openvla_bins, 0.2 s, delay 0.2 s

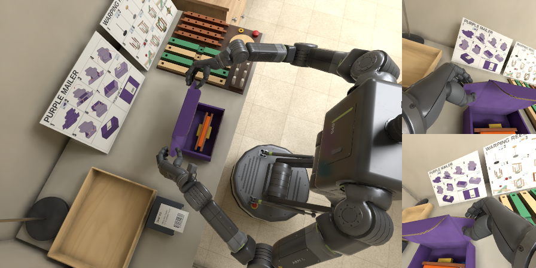R -32 -206 949, -43 85 29, -86 -49 16, 25, tips 15 27 124, 21 67 126, 4 67 126, -12 68 121, -27 70 110. L -112 61 861, 1 -63 78, 100 2 0, 26, tips 15 -26 124, 21 -67 125, 4 -67 126, -13 -68 121, -28 -70 109. Base. Camera 999, 0 -31 -95

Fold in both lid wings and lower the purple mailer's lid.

128 128 128 128 128 128 24 128 130 128 128 124 128 128 125 128 128 126 128 128 126 128 128 128 128 128 128 128 30 128 126 128 128 131 128 128 131 128 128 130 128 128 131 128 128 128 128
